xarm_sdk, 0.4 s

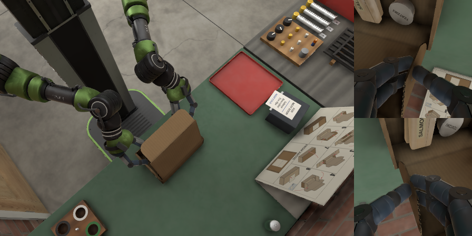R 465 -96 151, 65 25 -71, -10 96 25, 0, tips 0 -9 145, 12 5 145, -12 5 147. L 461 104 150, 66 -24 -71, 8 96 -25, 0, tips 0 7 144, 12 -7 146, -12 -8 146. Base. Camera 702 -137 989, -30 24 -92, 69 72 -4
right.set_servo_cartesian([464.6, -96.1, 150.6, 160.5, 40.7, 172.8])
right.set_gripper_position(0)
right.move_thumb(0.0, -9.2, 144.5)
right.move_index(11.5, 4.6, 145.3)
right.move_middle(-11.5, 4.8, 146.9)
left.set_servo_cartesian([461.3, 104.3, 149.6, -160.4, 40.9, -171.7])
left.set_gripper_position(0)
left.move_thumb(0.0, 6.6, 143.8)
left.move_index(11.5, -6.9, 145.9)
left.move_middle(-11.5, -7.8, 146.0)
base.move(0.0, 0.0, 0.0)

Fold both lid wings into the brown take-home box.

right.set_servo_cartesian([437.5, -96.1, 116.2, 151.8, 64.0, 165.8])
right.move_thumb(0.0, 1.6, 139.7)
right.move_index(11.5, -5.1, 140.9)
right.move_middle(-11.5, -7.5, 140.7)
left.set_servo_cartesian([435.3, 103.9, 115.4, -152.3, 63.9, -165.2])
left.set_gripper_position(4)
left.move_thumb(0.0, -4.2, 138.9)
left.move_index(11.5, 3.0, 141.5)
left.move_middle(-11.5, 2.4, 141.1)
